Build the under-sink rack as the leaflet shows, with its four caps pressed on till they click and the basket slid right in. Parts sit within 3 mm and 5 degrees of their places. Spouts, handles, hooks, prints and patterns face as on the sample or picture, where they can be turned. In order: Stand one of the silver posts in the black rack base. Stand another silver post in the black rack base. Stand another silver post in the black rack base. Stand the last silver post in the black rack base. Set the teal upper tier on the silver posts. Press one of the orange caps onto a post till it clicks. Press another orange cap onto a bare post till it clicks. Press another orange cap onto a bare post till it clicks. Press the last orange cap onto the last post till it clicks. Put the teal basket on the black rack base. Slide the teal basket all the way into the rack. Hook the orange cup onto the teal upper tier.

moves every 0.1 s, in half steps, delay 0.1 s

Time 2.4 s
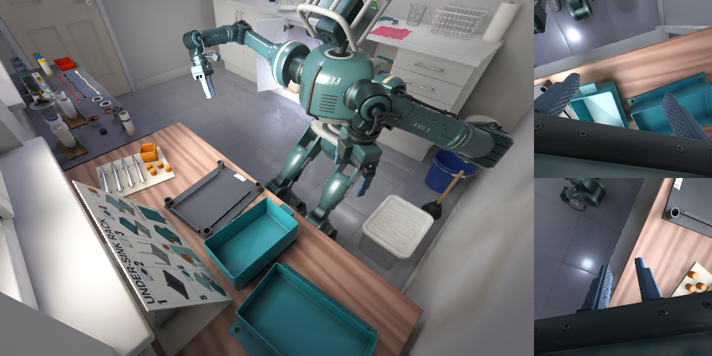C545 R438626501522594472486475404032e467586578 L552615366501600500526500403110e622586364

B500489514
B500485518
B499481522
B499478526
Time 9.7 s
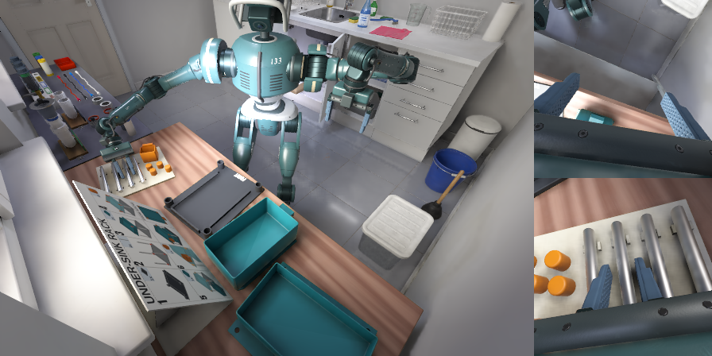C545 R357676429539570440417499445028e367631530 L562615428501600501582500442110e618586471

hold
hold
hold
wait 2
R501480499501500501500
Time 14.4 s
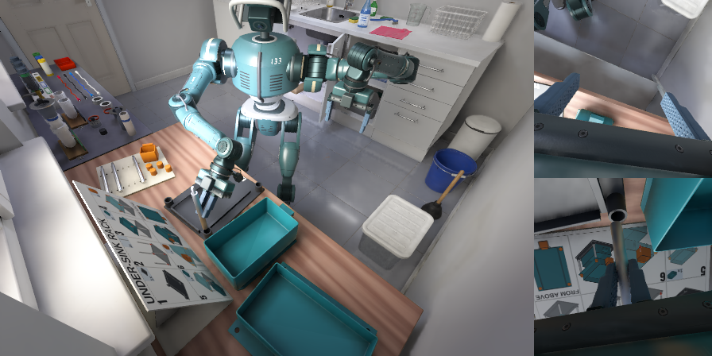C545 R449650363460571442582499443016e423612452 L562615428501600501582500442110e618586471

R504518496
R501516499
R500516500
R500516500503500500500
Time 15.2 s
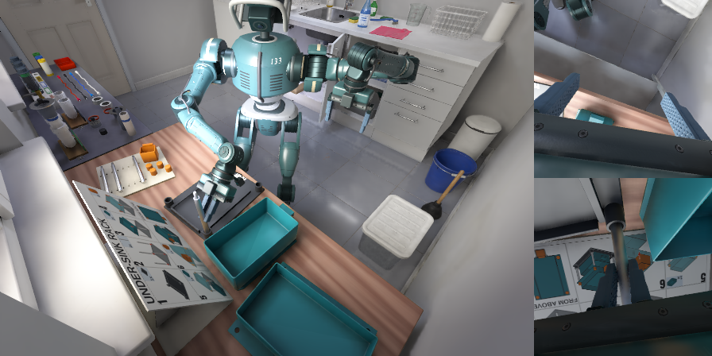C545 R450655362461571441582499443016e424614453 L562615428501600501582500442110e618586471

R499520501
R499532501
R496538501504500499500e503506500
R496542501e504502499
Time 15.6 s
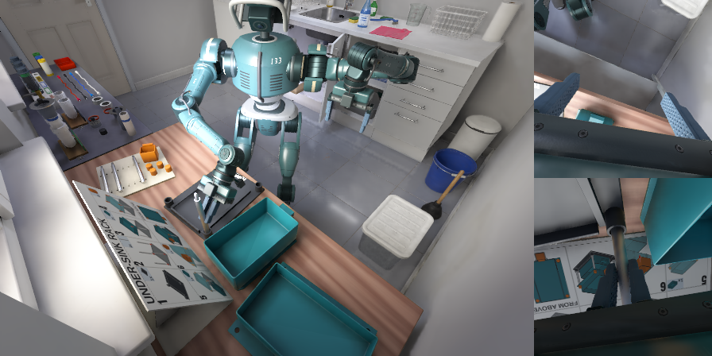C545 R450658362461571441582499443016e425615453 L563615428501600501582500442110e618586471

R496540501
R497538503504502499500
R497530503
hold
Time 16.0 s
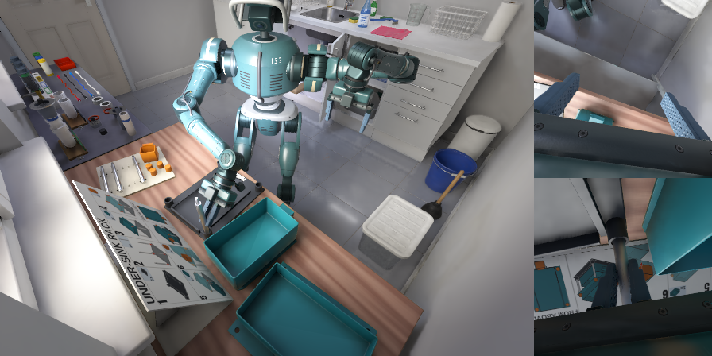C545 R450661362460570441582499443016e425615453 L563615428501600501582500442110e618586471

hold
R496516501504500499500
R497506500501500499516
R497504500
hold
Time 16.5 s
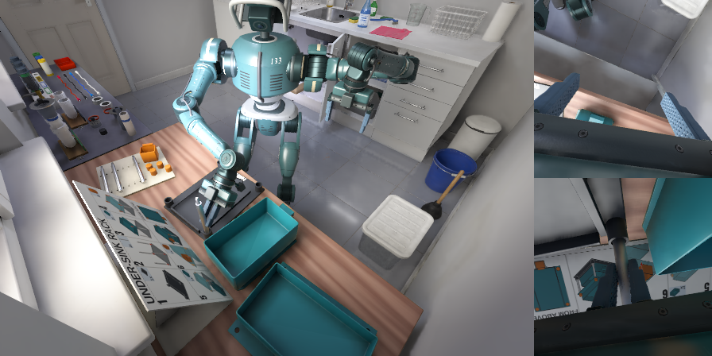C545 R450661362460570441582499443017e425615453 L563615428501600501582500442110e618586471

hold
R503498500
hold
hold
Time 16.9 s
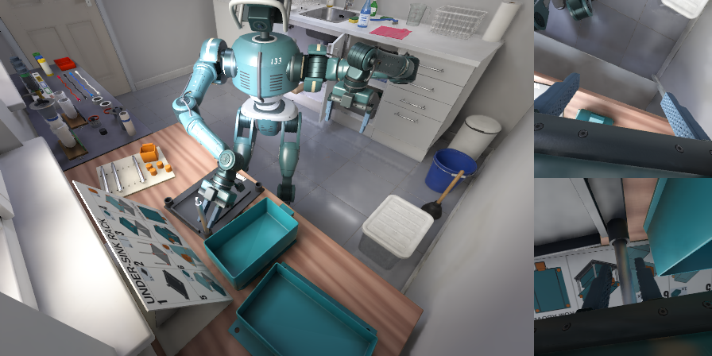C545 R450661362461571441582499443032e425615453 L562615428501600501582500442110e618586471

hold
R508482512
R516464523
R519456529
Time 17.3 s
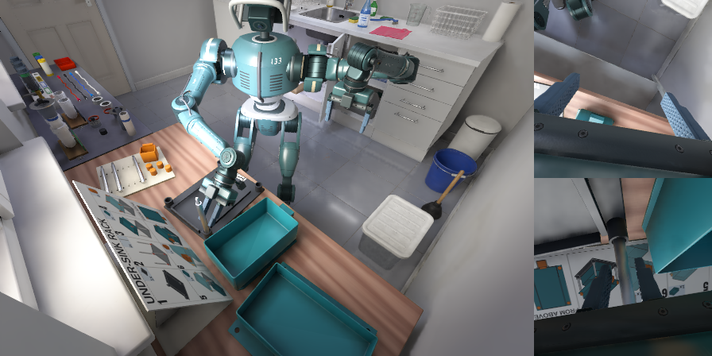C545 R452657365461571441582498443032e423613453 L562615428501600501582500442110e618586471

R518458530500504497500
R511464529499512490500
R498476530499520482500
R484486529501526477500
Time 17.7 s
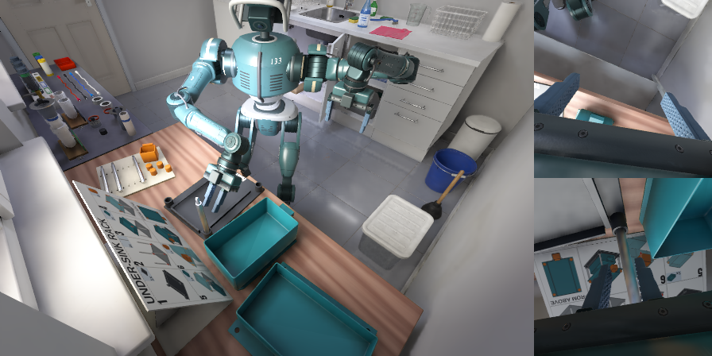C545 R454650370461573443579494439032e421610453 L562615428501600501582500442110e618586471

R477490530499526476500
R472494532499526476500
R468496533499526476500
R465498536499528476500
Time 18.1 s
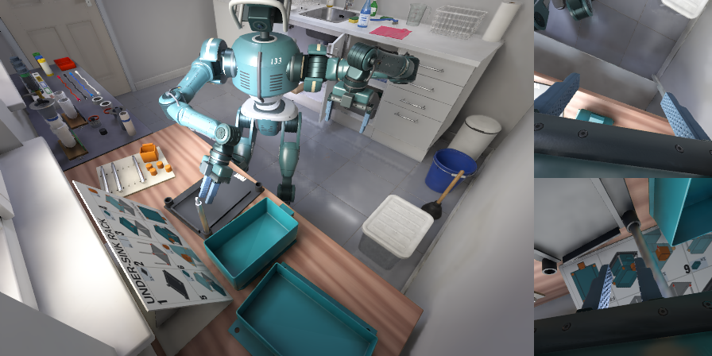C545 R448648378465580451561479423032e412611456 L562615428501600501582500442110e618586471

R462498536499526476500
R459500536499526476500e453518526
R455502537499526476500e453522528
R451504538499526476500
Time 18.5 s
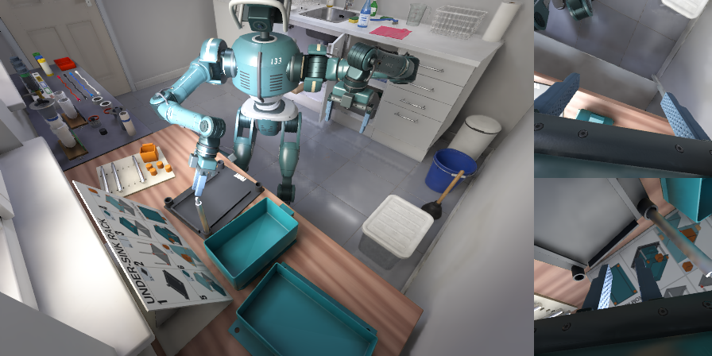C545 R440648385471585456542470414032e404614459 L562615428501600501582500442110e618586471

R447504537499526476500
R441506539501526477500
R438508542502526476500
R434512543501526475500
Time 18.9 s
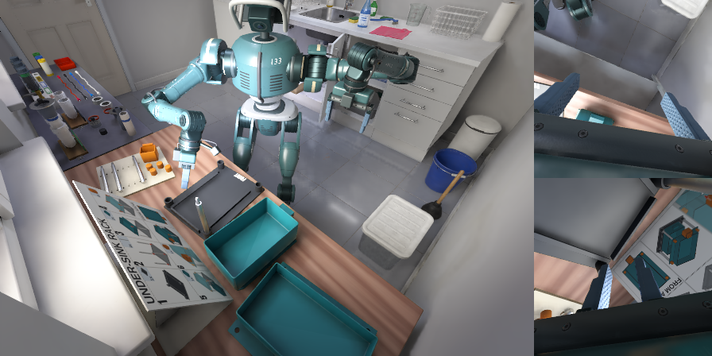C545 R426649395480590461515464408032e389618471 L562615428501600501582500442110e618586471

R429512545499526476500
R425514549499526476500
R425514549499526476500
R424516550499526476500
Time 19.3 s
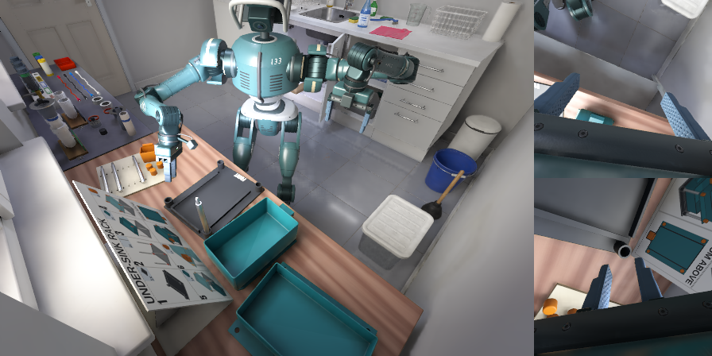C545 R412652403489592464494463407032e379620482 L562615428501600501582500442110e618586471

R427516548499526476500
R429516545501526477500
R432514545501526477500
R435514542499526476500
